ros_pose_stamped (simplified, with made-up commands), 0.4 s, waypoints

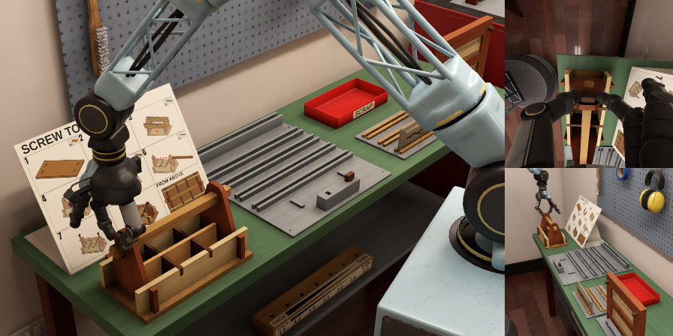R 737 133 153, 1 1 -100, 97 -24 1, 24, tips 0 -26 175, 30 100 175, 0 22 177, -30 100 175. Camera -74 1000 1043, 43 -73 -54, -86 -50 0
pose: {position: {x: 0.7372, y: 0.1329, z: 0.1529}, orientation: {x: 0.787, y: 0.617, z: 0.008, w: 0.000}}
gripper: {position: 0.0241}
thumb: {thumb_x: 0.0000, thumb_y: -0.0256, thumb_z: 0.1747}
index: {index_x: 0.0303, index_y: 0.0996, index_z: 0.1748}
middle: {middle_x: 0.0000, middle_y: 0.0218, middle_z: 0.1774}
ring: {ring_x: -0.0303, ring_y: 0.0998, ring_z: 0.1746}

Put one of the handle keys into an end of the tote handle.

pose: {position: {x: 0.7371, y: 0.1324, z: 0.1709}, orientation: {x: 0.787, y: 0.617, z: 0.008, w: 0.000}}
gripper: {position: 0.0403}
thumb: {thumb_x: 0.0000, thumb_y: -0.0336, thumb_z: 0.1752}
index: {index_x: 0.0303, index_y: 0.1190, index_z: 0.1618}
middle: {middle_x: 0.0000, middle_y: 0.0299, middle_z: 0.1773}
ring: {ring_x: -0.0303, ring_y: 0.1189, ring_z: 0.1616}
